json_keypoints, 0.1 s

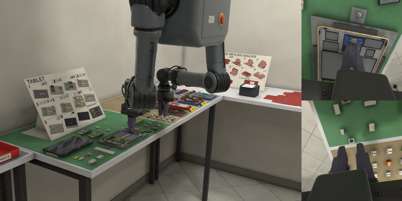R 291 -328 54, -1 0 -100, 100 3 -1, 18. L 315 -72 33, 0 0 -100, -100 -3 0, 0. Base. Camera -557 1192 583, 50 -83 -26, -85 -53 3
{"right": {"points": [291.5, -327.8, 174.5, 271.8, -328.6, 54.6, 309.9, -327.3, 54.4]}, "left": {"points": [315.8, -72.3, 153.3, 305.5, -72.2, 33.3, 325.5, -71.6, 33.2]}, "base": [0.0, 0.0, 0.000]}

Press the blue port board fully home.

{"left": {"points": [314.4, -72.0, 145.3, 304.0, -71.9, 25.3, 324.2, -71.3, 25.2]}, "base": [-0.1, -0.2, 0.000]}
